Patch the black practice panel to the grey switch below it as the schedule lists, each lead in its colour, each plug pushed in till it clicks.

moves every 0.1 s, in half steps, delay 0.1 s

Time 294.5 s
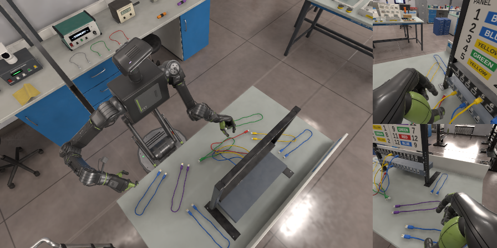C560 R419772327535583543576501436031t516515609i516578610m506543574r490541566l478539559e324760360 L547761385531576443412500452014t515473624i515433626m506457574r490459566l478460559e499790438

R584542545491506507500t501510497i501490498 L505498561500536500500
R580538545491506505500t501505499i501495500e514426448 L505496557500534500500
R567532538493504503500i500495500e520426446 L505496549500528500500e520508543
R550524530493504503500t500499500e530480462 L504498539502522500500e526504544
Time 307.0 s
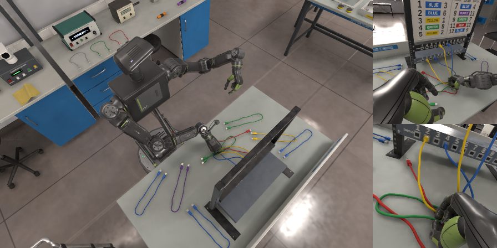C560 R538831392530594517550500413000t518544607i518561606m506544574r490540566l479539560e439779376 L551759456446576465446500584014t515473624i515433626m506457574r490459566l478460559e515773520

Rm500500497
Rm500500497r500500497l501501497
Ri500496499m500500497r500500497l501500497
R495504503m500500497
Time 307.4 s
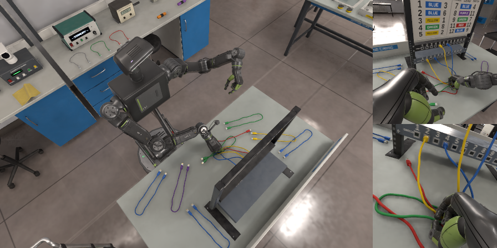C560 R538831392530594517550500413000t518544606i519560606m506544570r490540562l479540556e439779376 L551759456446576465446500584014t515473624i515433626m506457574r490459566l478460559e515773520

Rm500500497r500500497l500500498
Rm500500497l500500498
Rm500500497r500501497l500500498
Rm500500497l500501498
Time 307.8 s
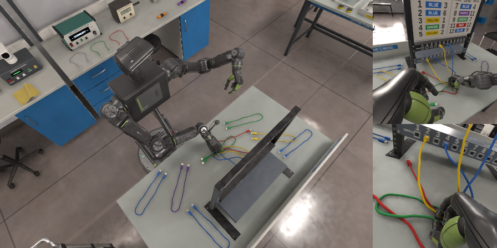C560 R538831392530594517550500414000t518544606i518560606m506544567r490540559l479540554e439779376 L551759456446576465446500584014t515473624i515433626m506457574r490459566l478460559e515773520

Rm500500497r500501498
R493498503m500501498r500501498l500501499
R493492503m500501498l500501499e505490493
R495480503500500500500r499501499e511478483
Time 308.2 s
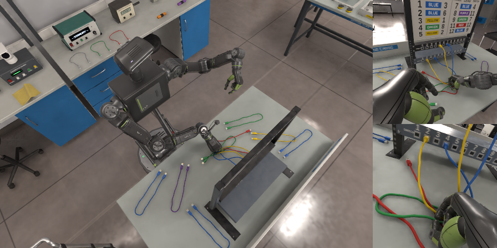C560 R538831392529594518550501414000t518544606i518560606m507544563r490541557l478541552e440778375 L551759456446576465446500584014t515473624i515433626m506457574r490459566l478460559e515773520

R496468501r499502499l500501499e513472480
R495460503e513470480
R491458507500502500500e510476485
R485460516500504500500e507488495
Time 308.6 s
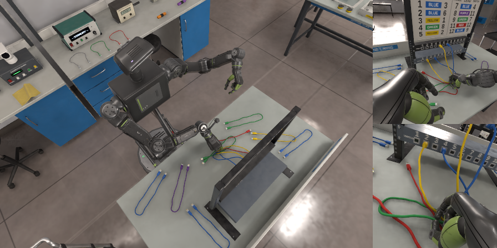C560 R537824393529594517550500413000t518544606i518560606m507545562r490543556l478542551e441773370 L551759456446576465446500584014t515473624i515433626m506457574r490459566l478460559e515773520

R480466527500508500500e505496505
R472478538500510500500
R467494546500512500500
R467512546500512500500
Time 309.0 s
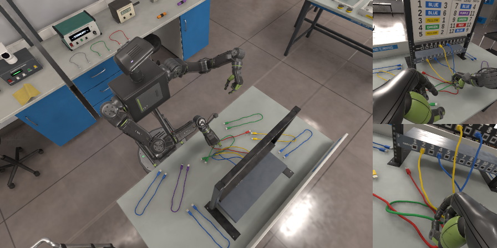C560 R533819399530594515545500410000t518544606i518560606m507545562r490543556l478542551e442774372 L551759456446576465446500584014t515473624i515433626m506457574r490459566l478460559e515773520

R469524542500510500500
R477532531500508500500
R485534520500506500500
R490534511
